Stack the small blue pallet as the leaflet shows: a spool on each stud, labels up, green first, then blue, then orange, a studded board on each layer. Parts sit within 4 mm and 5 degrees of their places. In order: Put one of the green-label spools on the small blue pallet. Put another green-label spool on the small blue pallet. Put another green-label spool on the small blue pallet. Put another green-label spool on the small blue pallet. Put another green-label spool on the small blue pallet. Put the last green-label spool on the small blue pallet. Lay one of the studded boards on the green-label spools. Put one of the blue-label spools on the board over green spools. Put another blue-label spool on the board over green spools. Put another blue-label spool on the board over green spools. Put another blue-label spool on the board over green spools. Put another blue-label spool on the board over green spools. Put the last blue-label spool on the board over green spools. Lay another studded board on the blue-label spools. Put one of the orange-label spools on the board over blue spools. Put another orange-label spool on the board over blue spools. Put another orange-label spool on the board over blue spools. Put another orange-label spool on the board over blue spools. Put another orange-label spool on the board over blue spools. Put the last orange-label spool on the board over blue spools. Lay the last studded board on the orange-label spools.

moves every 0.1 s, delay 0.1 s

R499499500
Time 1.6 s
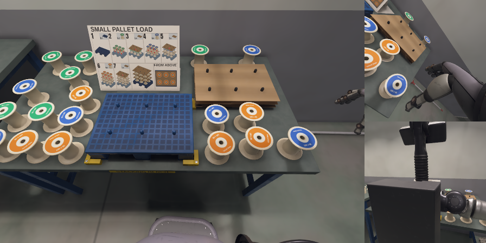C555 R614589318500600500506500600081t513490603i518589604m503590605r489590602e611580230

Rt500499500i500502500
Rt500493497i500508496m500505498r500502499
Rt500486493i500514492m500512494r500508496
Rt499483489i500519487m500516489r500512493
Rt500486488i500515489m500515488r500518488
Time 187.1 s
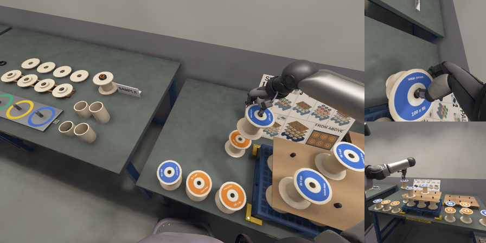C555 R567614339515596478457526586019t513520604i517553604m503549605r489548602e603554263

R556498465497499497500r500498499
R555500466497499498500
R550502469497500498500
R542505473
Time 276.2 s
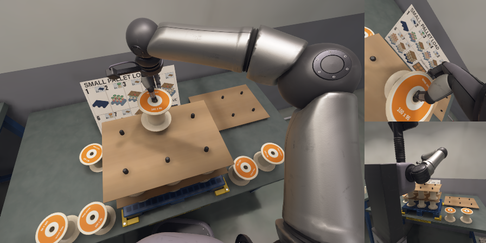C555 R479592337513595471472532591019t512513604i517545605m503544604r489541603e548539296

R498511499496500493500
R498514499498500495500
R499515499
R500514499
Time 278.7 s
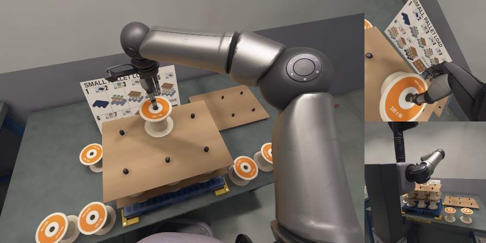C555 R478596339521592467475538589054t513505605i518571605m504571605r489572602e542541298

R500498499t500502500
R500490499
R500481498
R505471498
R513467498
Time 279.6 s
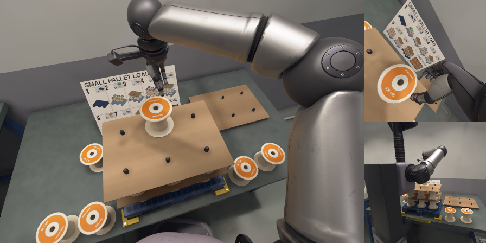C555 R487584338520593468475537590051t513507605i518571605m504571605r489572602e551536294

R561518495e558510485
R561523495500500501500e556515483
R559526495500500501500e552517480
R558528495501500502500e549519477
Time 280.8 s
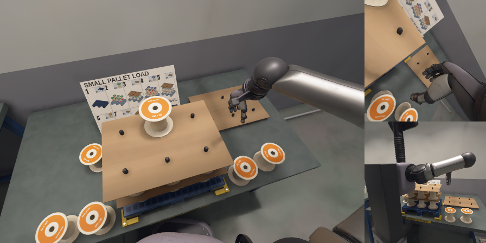C555 R550612335514595471472532591051t513507605i518571605m504571605r489572602e600554270

R552539495501500501500
R552540496501500501500
R551541496501500501500
R549542496501500501500
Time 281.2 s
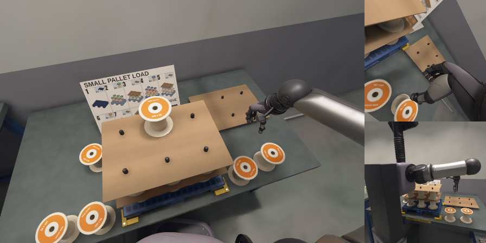C555 R569626334512595472472530591051t513507605i518571605m504571605r489572602e606563261

R547543496502500501500
R545544496
R539543496501500501500
R530539497
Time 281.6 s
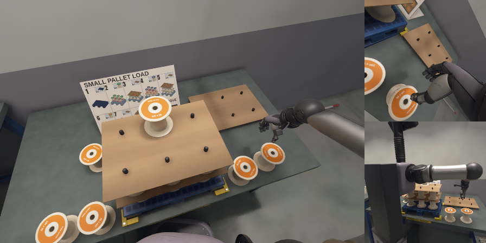C555 R587642332510596474471528591051t513507605i518571605m504571605r489572602e608568256

R518531499
R508523500
R502513500
R500505499
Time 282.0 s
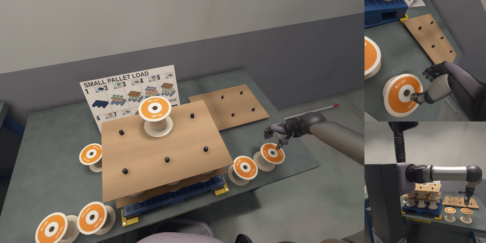C555 R595655332510596474471528591051t513507605i518571605m504571605r489572602e608571258

hold
hold
hold
hold
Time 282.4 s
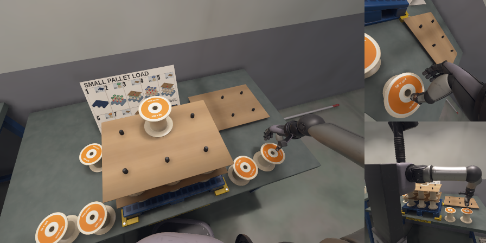C555 R596656332510596474471528592051t513507605i518571605m504571605r489572602e608571258

hold
R498499500
R498499501
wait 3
R499508499
R499517499501501500500
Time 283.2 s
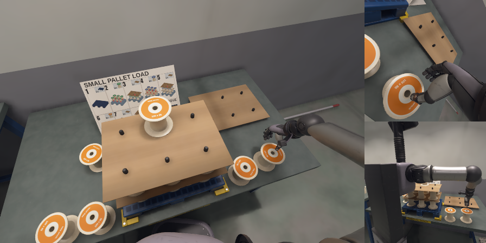C555 R595656332510596474471528592051t513507605i518571605m504571605r489572602e607571259

R499524499e497510507
R499524500
R499520500
R499515500
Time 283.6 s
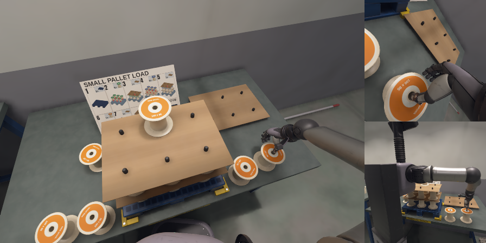C555 R595663332509596474472527592051t513507605i518571605m504571605r489572602e606573261

R499509499
hold
hold
hold
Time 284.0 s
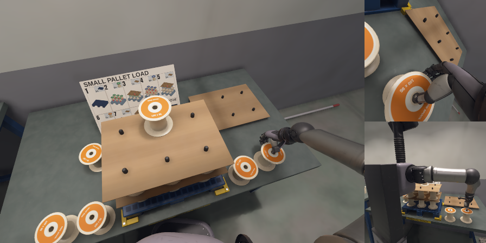C555 R595667332510596475472527592051t513507605i518571605m504571605r489572602e606574263

R499499500t500504500i500496500m500496500r500496500
Ri500495500m500495500r500495500
Rt500505500m500495500r500495500
Rt500504500i500495500m500495500r500495500
Rt500504500i500495500m500495500r500495500
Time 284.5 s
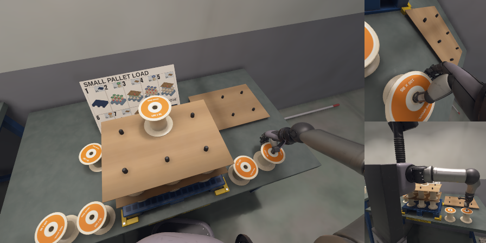C555 R595667332510596475472527592044t513510605i518567605m504566605r489567602e606574263

Rt500499500i500495500m500495500r500495500
Ri500494500m500495500r500495500
Ri500494500m500495500r500495500
Ri500494500m500496500r500495500
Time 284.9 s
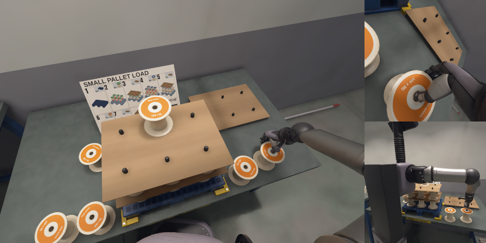C555 R595667332510596475472527592037t513511605i518561606m504560605r489561602e606574263

Rt500499500i500494500m500496500r500495500
Ri500494500m500495500r500495500
Ri500494500r500495500
Ri500494500m500495500r500495500
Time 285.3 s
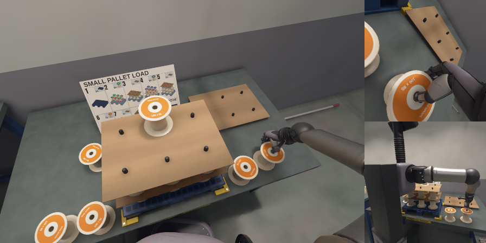C555 R595667332510596475472527592031t513510605i518553606m504555605r489555602e606574263

Ri500494500m500495500r500495500
Ri500499499m500495500r500495500
Rm500495500r500495500
Rm500495500r500495500
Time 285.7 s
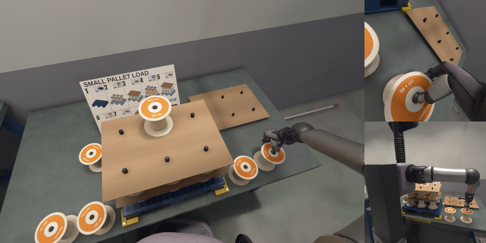C555 R595667332510596475472527592028t512509605i518548606m504549605r489549602e606574263

Rm500495500r500495500
Rt500507500m499500500
Rt501513499i500496499m500499499
Rt501518497i499493498m500498498r500499500
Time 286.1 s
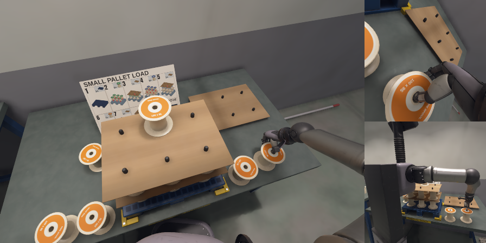C555 R595667332510596475472527592024t512510605i518549605m504544605r489543602e606574263

Rt501517497i499490497r501497499
R499497500t501517497i499489497m500496499
R499491500m500496499r501497498
R499482500r500498499
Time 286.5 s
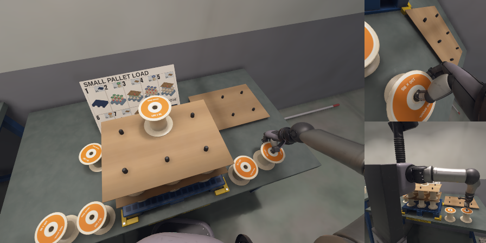C555 R595667332510596474472527592019t513514604i517548605m503544604r490542602e606574263

R499469499i500493498r500499500
R499456499
R497446499
R495440500
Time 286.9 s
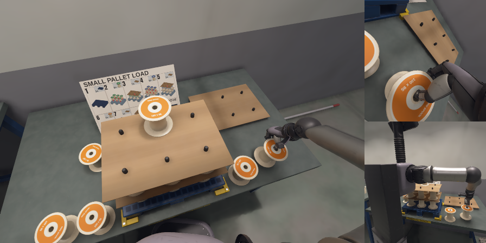C555 R595657332510596475472527592019t513514605i518546605m503544605r490541602e607571259

R491437501499500499500
R486437502
R479439504i499493497m501495497
R473442505499500499500e499489502
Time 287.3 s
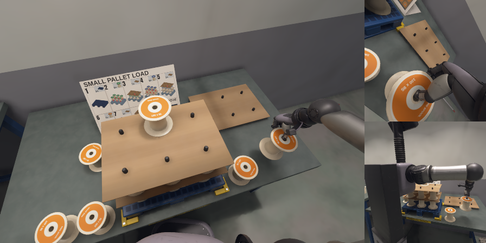C555 R593636333510596475472527592019t513514605i518546605m503544605r490541602e609567253

R466445505e497488508
R461449506498499499500e495486513
R456453507
R453457508
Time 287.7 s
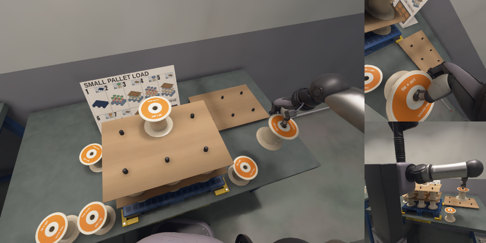C555 R582617334511596474472528592018t513514605i518546604m504544605r490541602e608563255

R449462508499500499500
R446465509499500499500
R444469509
R442472509499500500500
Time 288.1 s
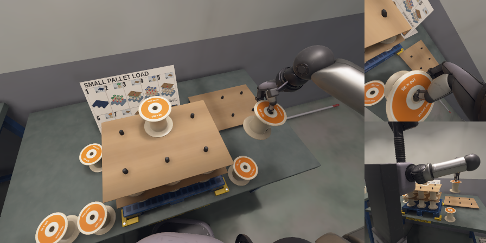C555 R565603337512595473472530591018t513514605i518546604m504544605r490541602e603555263

R441476509499500500500e472479532
R440480510499500499500e469481533
R438483510e465483533
R438486510e462483531
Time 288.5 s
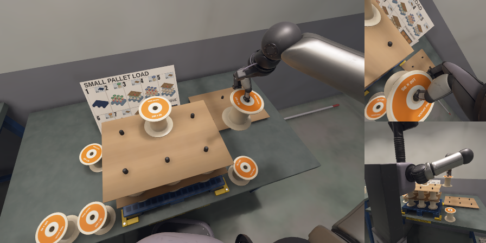C555 R544594341513595471472531591018t513514605i518546604m504544605r490541602e593547275

R437489509499500500500t499517497e459486530
R439493509e457489528
R445497508e460493524
R454501507e466496519
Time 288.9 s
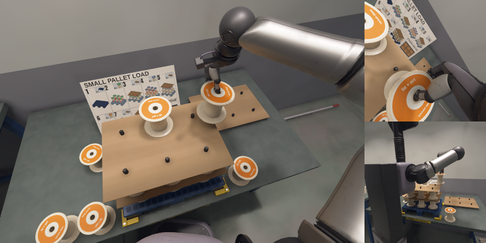C555 R522590344514594470472533590018t513514605i518546604m504544605r490541602e579541286

R468506504
R481508502
R491506500
R497503500
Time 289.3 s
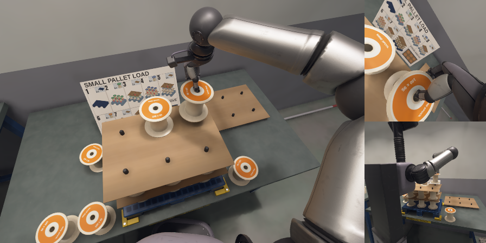C555 R509592346514594470472533590018t513514605i518546604m504544605r490541602e569541291

Rt500517497i499495499
hold
hold
Ri500493497m500494497
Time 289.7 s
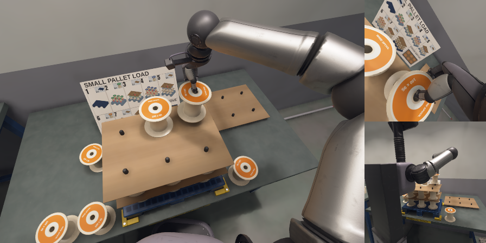C555 R508593346513595470472532590019t513514605i517547605m504544605r490541602e569541292

hold
hold
R500499498
hold
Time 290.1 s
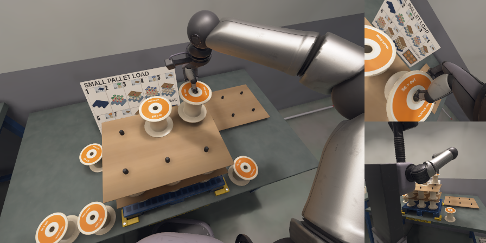C555 R508593346513595470472532590018t513514605i518546604m503544605r490541602e569541292

R499499498500499499500
hold
hold
hold
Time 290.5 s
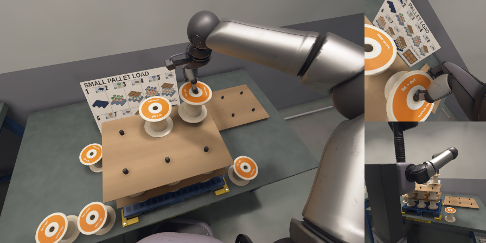C555 R509593346514594470472533590018t513514605i518546604m503544605r490541602e569541291

R499502499499500498500
R498505499498500497500
R498510499498500497500
R498513500499501498500
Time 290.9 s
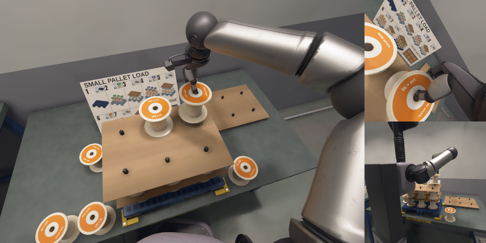C555 R508594346516594469472534590018t513514605i518546604m503544605r490541602e568541292

R499514499
R499513499500500499500
R499510499
R498507499
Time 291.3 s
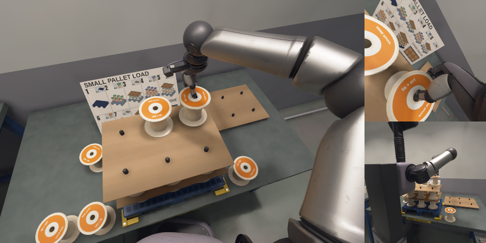C555 R508599346518593468474535590018t513514605i518546604m503544605r490541602e567542293

hold
R499501499
hold
hold
Rt500509499i500497499m500497499r500499500
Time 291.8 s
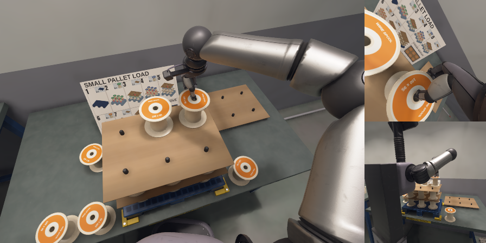C555 R508601346518593469473535590018t513514605i518546604m503544605r490541602e567543293

R499499500t500501500i500500501m500499500r500500501
R499499502t500499500i500501500m500502500r500502500
R499498503t500498500i500502500m500503500r500504500
R498498504t500497500i500503499m500505500r500504499
